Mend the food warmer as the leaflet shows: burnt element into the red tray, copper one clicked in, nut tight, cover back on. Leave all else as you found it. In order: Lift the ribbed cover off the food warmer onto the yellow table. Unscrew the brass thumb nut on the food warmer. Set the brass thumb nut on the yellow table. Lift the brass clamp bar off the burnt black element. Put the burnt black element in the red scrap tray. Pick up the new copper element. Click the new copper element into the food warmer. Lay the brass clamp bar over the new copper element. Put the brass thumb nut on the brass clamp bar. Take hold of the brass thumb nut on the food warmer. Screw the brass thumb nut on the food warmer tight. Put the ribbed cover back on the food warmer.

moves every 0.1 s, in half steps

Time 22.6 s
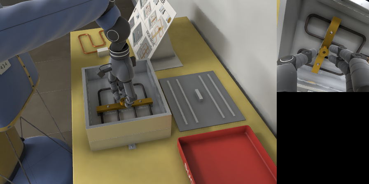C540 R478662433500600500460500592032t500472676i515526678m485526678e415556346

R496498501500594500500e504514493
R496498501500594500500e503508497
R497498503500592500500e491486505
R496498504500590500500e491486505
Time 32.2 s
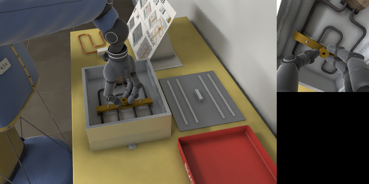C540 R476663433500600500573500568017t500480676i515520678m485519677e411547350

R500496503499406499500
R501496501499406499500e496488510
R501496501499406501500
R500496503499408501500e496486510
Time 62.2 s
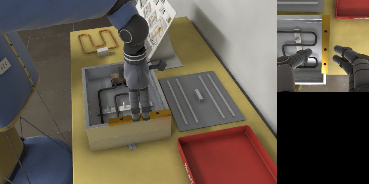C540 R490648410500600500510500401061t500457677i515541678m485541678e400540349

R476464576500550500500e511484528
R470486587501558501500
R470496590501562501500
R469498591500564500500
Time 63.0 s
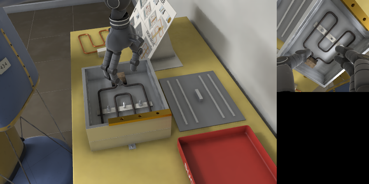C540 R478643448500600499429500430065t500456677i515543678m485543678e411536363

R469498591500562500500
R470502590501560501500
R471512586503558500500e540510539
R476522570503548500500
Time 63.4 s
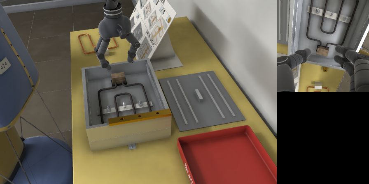C540 R472645467500600499405500469065t500456677i515543678m485543678e419537373

R486530541501528501500
R494532514501510501500
R499516504
R497502503501500499500
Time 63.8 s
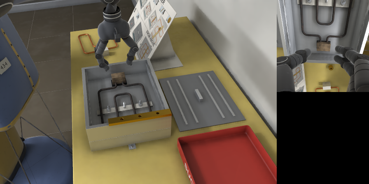C540 R470651472500600499402500482065t500456677i515543678m485543678e424540376

hold
hold
hold
hold
R499500501
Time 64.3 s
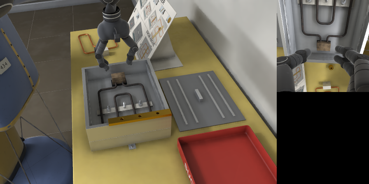C540 R470651472500600500402500482065t500456677i515543678m485543678e424540375

R499500501
hold
hold
R499516501
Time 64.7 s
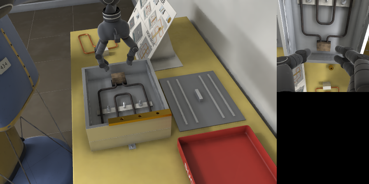C540 R470651472500600500402500482065t500456677i515543678m485543678e424540375

R496536501
R496544501
R497540503e517520498
R499536501e514518497
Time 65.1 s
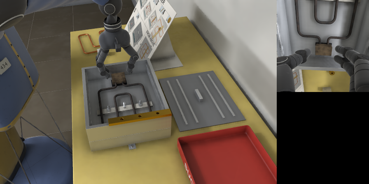C540 R470661472500600500402500482065t500456677i515543678m485543678e428544375

R497532503e516520496
R499528501e516520496
R499526501e513518496
R497514503
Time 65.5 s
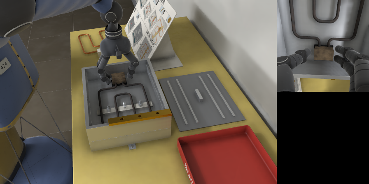C540 R470668472500600500402500482065t500456677i515543678m485543678e431548375

R497502503
hold
Rt500504500i500496500m500496500
Rt500512500i500488500m500488500
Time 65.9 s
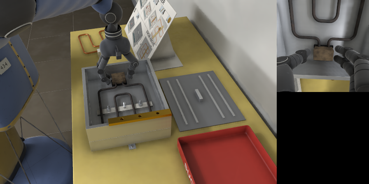C540 R470667472500600500402500482061t500458677i515541678m485541678e431548375

Rt500512500i500488500m500488500
Rt500513500i500488500m500488500
Rt500501499i500498499m500498499
Rt500514496i500489497m500489497
Rt500528489i500478493m500478493
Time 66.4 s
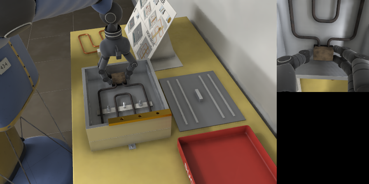C540 R470667472500600500402500482048t500465677i515535679m485536678e432548375

Rt500537484i500470490m500470490
hold
R499496501500500500500t500536485i500470490m500470490
hold
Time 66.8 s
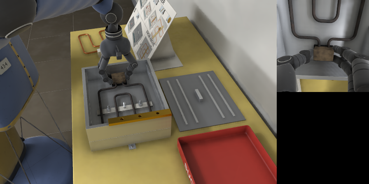C540 R470668472500600500402500482045t500467676i515535678m485535678e432548375

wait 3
R499494501
hold
hold
R499482501
R499472501
R497464503
R497462503
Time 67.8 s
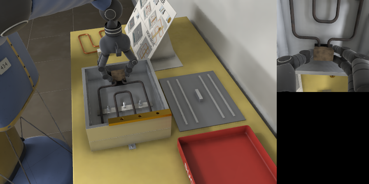C540 R470663472500600500402500482045t500467676i515535678m485535678e430546374

R497442503
R500420500e466462502
R507406493e459454503
R522406482e456454503
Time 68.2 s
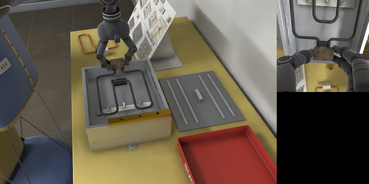C540 R471648471500600500402500482045t500467676i515535678m485535678e422539374

R543434461e452452508
R563462442e462468504
R573482432e485492495
R575494428e500506492
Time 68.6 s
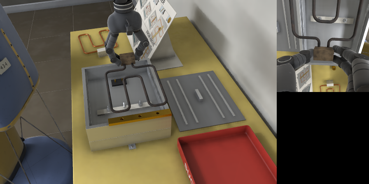C540 R483638459499600501402500482045t500467676i515535678m485535678e415533374

R575498428e507508493
R575496431e510510496
R575496431e513510502
R574498429e515510505
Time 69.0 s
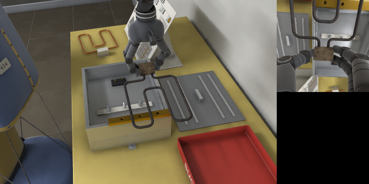C540 R500638443499600501402499482045t500467676i515535678m485535678e416535372

R575498428e518510507
R576496429e522512512
R575496431e525514517
R575498431e528514520
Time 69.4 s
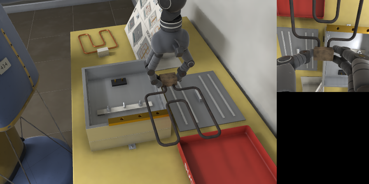C540 R517638427499600501402499482045t500467676i515535678m485535678e420537374

R575498431e533516523
R576498429e538518528
R575498428e542522532
R574500429e546526536
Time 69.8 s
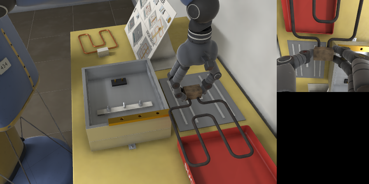C540 R534638411499600501402499482045t500467676i515535678m485535678e427540379

R573506432e552536536
R571520435e560550531
R562546443e559560515
R548570457e552562502
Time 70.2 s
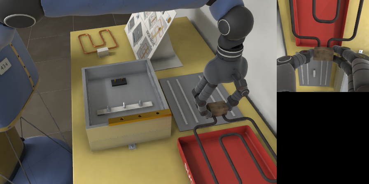C540 R549643396499600501402499482045t500467676i515535678m485535678e437549384

R527588474e541560485
R512592489e529554475
R501574499499500499500e520542478
R497550503
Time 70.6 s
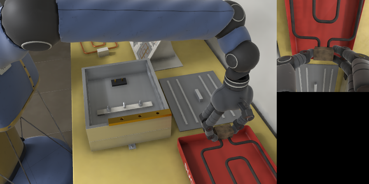C540 R553662391499600501402499482045t500467676i515535678m485535678e442559380

R496524504
hold
hold
hold
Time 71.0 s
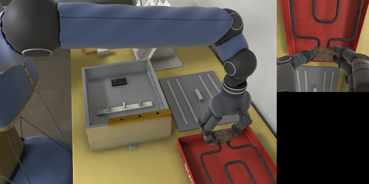C540 R553666392499600501402499482045t500467676i515535678m485535678e443561378

R500512508492498497500e514518506
R501528513486494497500e520532503
R500532511489496497500e520532500
R499526504e514522500
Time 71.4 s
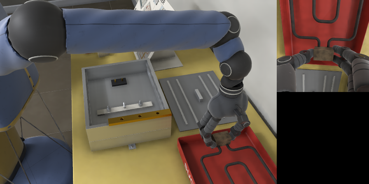C540 R554671393501600495402500479045t500467676i515535678m485535678e444564377

R497520503
R497520503
R499522501
R499524501
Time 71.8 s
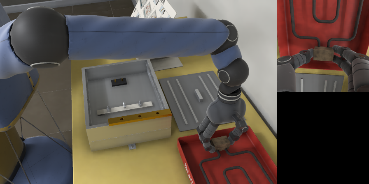C540 R554677393501600494402500479045t500467676i515535678m485535678e445567376

R499520501
R497516503
R497508503
hold
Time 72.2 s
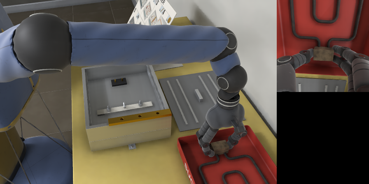C540 R554681393501600494402500479045t500467676i515535678m485535678e446569375

hold
Rt500527490i500476493m500477494
Rt500510498i500492499m500492499
Rt500499500i500501500m500501500
Rt500498500i500502500m500502500
Rt500497500i500503500m500503500
Rt500497500i500504500m500503500
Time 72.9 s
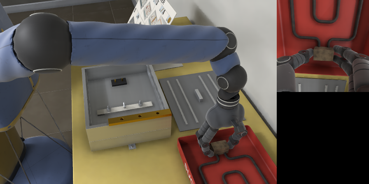C540 R554681393501600494402500479051t500464676i515538679m485538678e446569375

Rt500491500i500507500m500508500
Ri500505500m500505500
hold
R499490501
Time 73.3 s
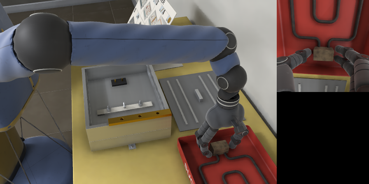C540 R554681393501600494402500479065t500456676i515543679m485543678e446569375

R499470501
R497444503
R497416503
R496396504500498500500
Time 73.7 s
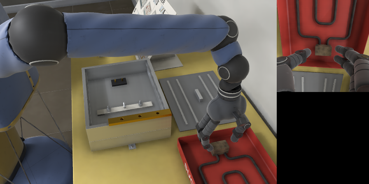C540 R554671393502600494402500479065t500455676i515543678m485543678e444564377

R494390508500496500500
R490394515500492497500e482452531
R477404531502482493500e463444505
R461416549502472487500
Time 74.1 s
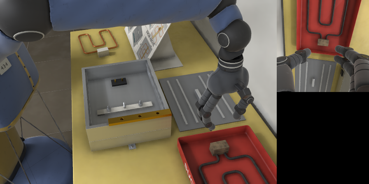C540 R551649396505600495404503472066t500455676i515543678m485543678e437551380

R448438564502460482500
R441462574502454479500
R438480579499450476500e442502414
R439490581498450474500e451514417
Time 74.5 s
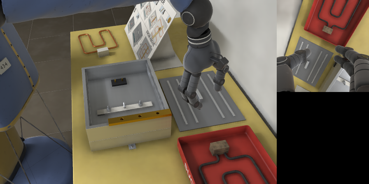C540 R540639412522598499421517442066t500455676i515543678m485543678e422544365

R439494581495452474500
R438492582493452473500
R438492582491452473500
R438494582489452474500
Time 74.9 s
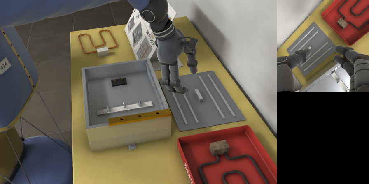C540 R527638429541591504451526417066t500455676i515543678m485543678e411543355

R438496582488454473500e469490480
R438496582485454473500
R435494585481454474500
R436496586478456477500
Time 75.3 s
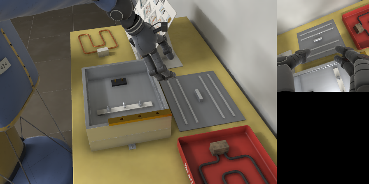C540 R514637448556582510488520403066t500455676i515543678m485543678e405538354

R436496586473456481500e495470535
R435498591471456484500e498462549
R433498592469456488500e502460559
R435500588469458494500e504462565
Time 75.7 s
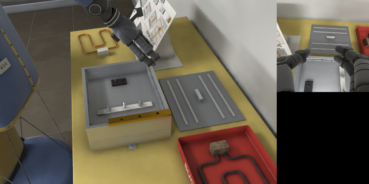C540 R501637467563577512522497402066t500455676i515543678m485543678e405529366

R435500588468456498500e504462571
R436500589466456502500e506464578
R437502588466456508500e504466582
R440502588467458512500
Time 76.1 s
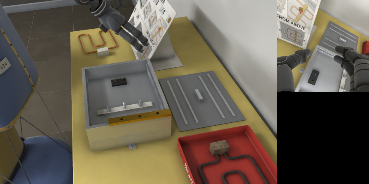C540 R487637486558580512552474419066t500455676i515543678m485543678e405520385

R442502584469458516500
R443504582470458518500
R445504581473456521500e510484577
R445504581473456524500e510488577
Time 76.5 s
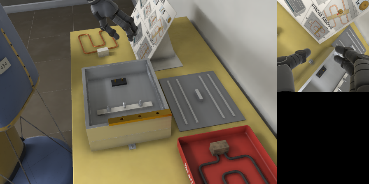C540 R474639504544589509578466447066t500455676i515543678m485543678e406514403

R445502584475454524500e513494577
R445504584478454524500e514498575
R445504581480454525500e517500575
R445506581483452525500e517504575
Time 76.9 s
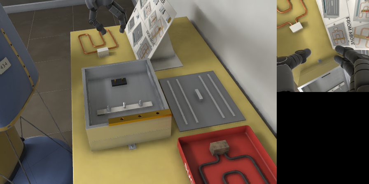C540 R462640521526597504595475483066t500455676i515543678m485543678e408513421

R446512582485452525500e505500584
R446524580488454525500e508506586
R451546573490458524500
R461568560494464520500
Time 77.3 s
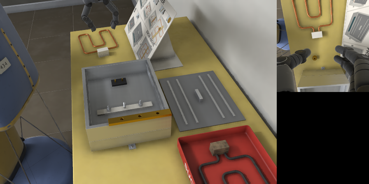C540 R450646538507600500598493519066t500455676i515543678m485543678e411514440

R475586538497476514500
R485590520500488508500
R493572507
R497548503
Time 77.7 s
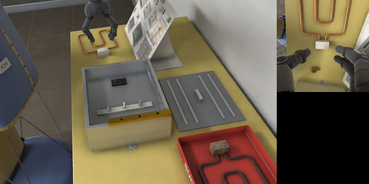C540 R447665544500600498595501531066t500455676i515543678m485543678e421523449

R497524500
hold
hold
hold
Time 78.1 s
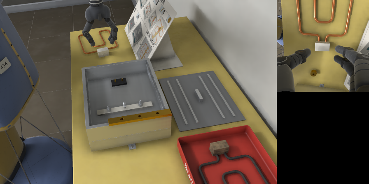C540 R446668543500600499595500531066t500455676i515543678m485543678e423524450

hold
hold
R499500501
hold
R499500501
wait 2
R499500501
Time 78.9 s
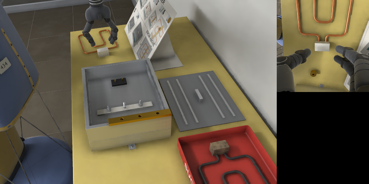C540 R446668544500600499595500531066t500455676i515543678m485543678e423524450

R496512501500498500500
R491526503501498501500
R493532501503498500500
R496530501
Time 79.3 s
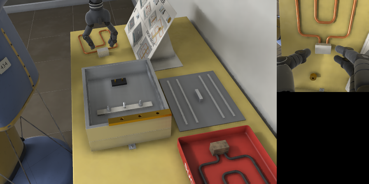C540 R446673544500600500595500532066t500455676i515543678m485543678e426527450

R496528501
R497528503e512512513
R499526501
R499522501
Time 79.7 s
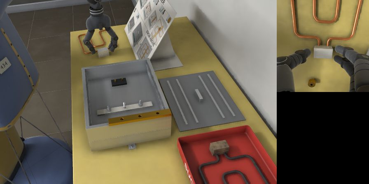C540 R445680544500600500595500532066t500455676i515543678m485543678e428530453

R499512501
R497504500
hold
Rt500504500i500495499m500496500
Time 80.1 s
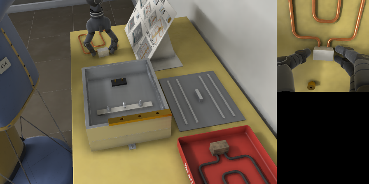C540 R445682544500600500595500532066t500455676i515543678m485543678e429531453

Rt500512500i500488499m500488500
Rt500512500i500488500m500488500
Rt500512500i500488500m500488500
R499498501t500505499i500496499m500496499
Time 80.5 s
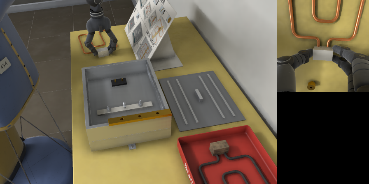C540 R445681544500600500595500532048t500464677i515534679m485534679e429531453

Rt500519494i500486496m500486496
Rt500533487i500476492m500476492
Rt500536485i500472491m500472491
Rt500537484i500471490m500470490
hold
Rt500536485
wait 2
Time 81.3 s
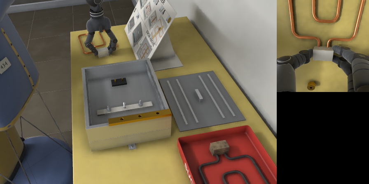C540 R445682544500600500595500532045t500466676i515534678m485534678e429531453

R499472499
R497446494499506501500
R492424480500516500500
R487416466500526500500
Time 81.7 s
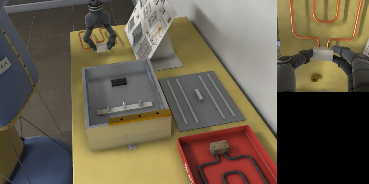C540 R445672542500600500596500527045t500466676i515534678m485534678e425526448

R485424453500534500500
R484440452501538501500
R484450452501538501500e480484433
R485450453500538500500
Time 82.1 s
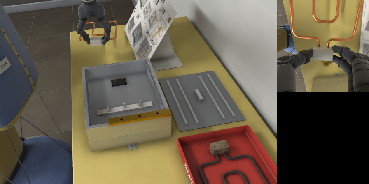C540 R442659531500600500600500500045t500466676i515534678m485534678e419520433

R483448453499538501500
R483450453499538501500
R485450453500536500500
R487452454500536500500
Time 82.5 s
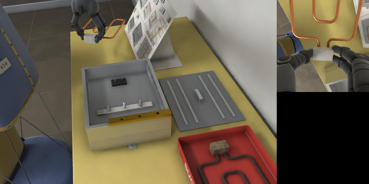C540 R438648520500600500596500472045t500466676i515534678m485534678e414517419

R488454456500538500500
R488456459500538500500e474492444
R491460462500538500500e476494449
R495464463500536500500e480496453
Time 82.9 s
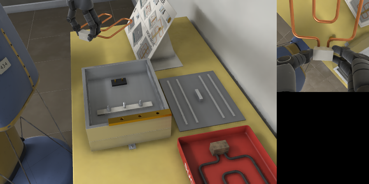C540 R436639510500600500584500446045t500466676i515534678m485534678e408515407

R499468465500536500500e482500456
R499470467500538500500e485500459
R501474469500538500500e487502463
R503474469500536500500e487502466
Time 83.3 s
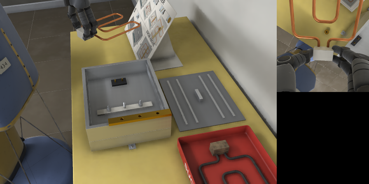C540 R436633502500600500565500424045t500466676i515534678m485534678e404515398

R505478470500536500500e489504469
R508480473499538499500e491504470
R509484478499538499500e493504476
R510484476500536500500e493506476
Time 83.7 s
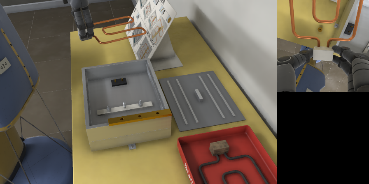C540 R438629496500600500541500409045t500466676i515534678m485534678e402515392

R512486478500536500500e495506474
R513488479499538499500
R515490480499538499500
R516492482500536497500
